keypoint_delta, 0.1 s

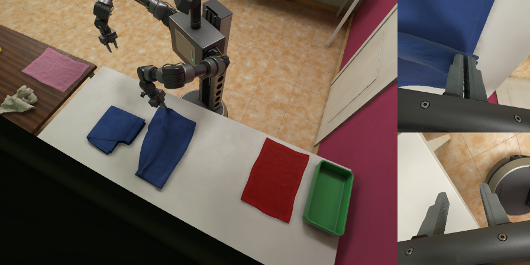R -593 1104 1225, 0 100 0, 66 0 76, 43. L -210 1176 780, 34 94 -7, 44 -9 89, 4. Base. Camera 1272, 1 89 45, 100 -1 0

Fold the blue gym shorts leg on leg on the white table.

R500500500 L485513511514492483518491491
